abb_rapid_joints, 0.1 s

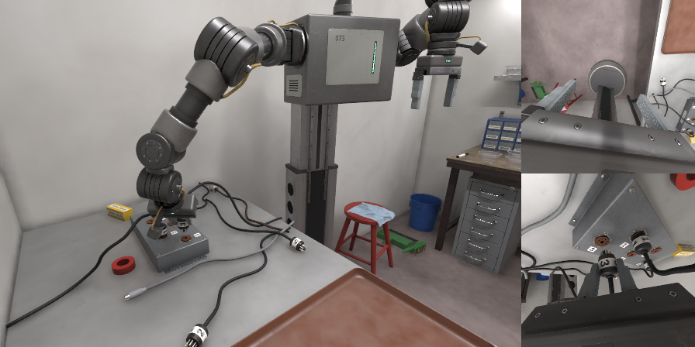R joints 86 34 146 79 27 45 -11, 226 -608 914, -61 20 -76, -34 -94 3, 30. L joints 128 10 -112 128 -56 21 -153, 380 77 1209, 0 0 -100, 0 -100 0, 110. Torso joints 893. Base. Camera 955 -633 1283, -89 32 -32, 34 94 -2
T_ROB_R: MoveAbsJ [86.3,34.4,146.3,78.6,26.6,45.4,-11.5], vmax, fine, tool0;
T_ROB_R: g_MoveTo 30.3;
T_ROB_L: MoveAbsJ [127.7,9.7,-111.6,127.9,-55.9,20.7,-152.6], vmax, fine, tool0;
T_ROB_L: g_MoveTo 110.0;
Set_torso [893.4];
Set_base [0.0,0.0,0.0];

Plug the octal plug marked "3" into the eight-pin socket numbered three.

T_ROB_R: MoveAbsJ [84.9,34.4,146.8,76.9,27.8,46.2,-10.2], vmax, fine, tool0;
T_ROB_R: g_MoveTo 0.0;
T_ROB_L: MoveAbsJ [127.7,9.8,-111.6,127.9,-55.9,20.8,-152.7], vmax, fine, tool0;
